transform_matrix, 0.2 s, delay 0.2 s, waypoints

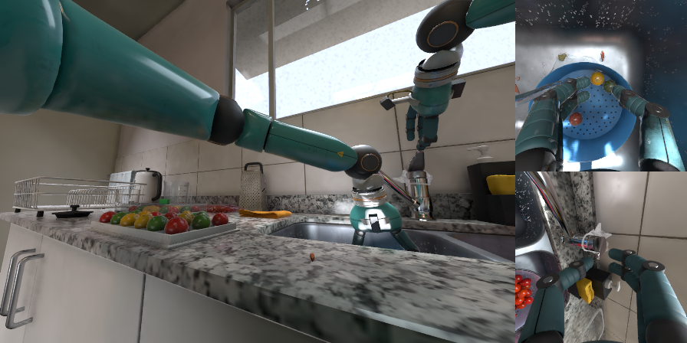R 717 -111 373, 82 0 -57, 57 -1 82, 21, tips 0 -20 145, 12 19 147, -12 19 147. L 645 -7 80, 29 -13 -95, -8 -99 11, 31, tips 0 25 146, 12 -23 147, -12 -24 147. Base. Head 29 -9. Camera 165 41 228, 86 48 16, 49 -87 0
right matrix: 0.007 0.565 0.825 0.717 1.000 -0.011 -0.001 -0.111 0.008 0.825 -0.565 0.373; gripper: 0.021; thumb: 0.000 -0.020 0.145; index: 0.012 0.019 0.147; middle: -0.012 0.019 0.147
left matrix: 0.953 -0.077 0.292 0.645 -0.040 -0.991 -0.130 -0.007 0.299 0.112 -0.948 0.080; gripper: 0.031; thumb: 0.000 0.025 0.146; index: 0.012 -0.023 0.147; middle: -0.012 -0.024 0.147
base: 0.000 0.000 0.000
head: 0.507 -0.155

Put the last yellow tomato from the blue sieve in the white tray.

right matrix: 0.007 0.566 0.825 0.718 1.000 -0.011 -0.001 -0.111 0.008 0.825 -0.566 0.373; index: 0.012 0.018 0.146; middle: -0.012 0.018 0.146
left matrix: 0.953 -0.077 0.292 0.656 -0.040 -0.991 -0.131 -0.006 0.299 0.113 -0.947 0.045; thumb: 0.000 0.024 0.146; index: 0.012 -0.023 0.146
